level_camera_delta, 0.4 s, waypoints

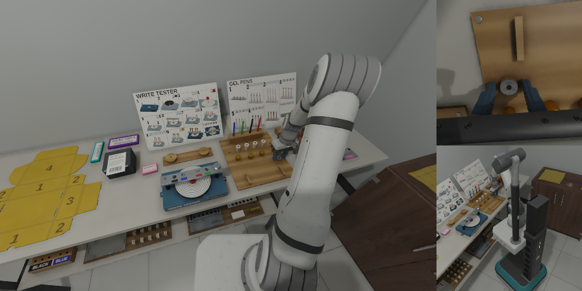R 308 667 534, 0 100 0, -96 0 -27, 42. Base. Camera 1544, 0 74 68, 100 0 0

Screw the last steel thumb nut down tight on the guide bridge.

R500505500500500500479 B500500500
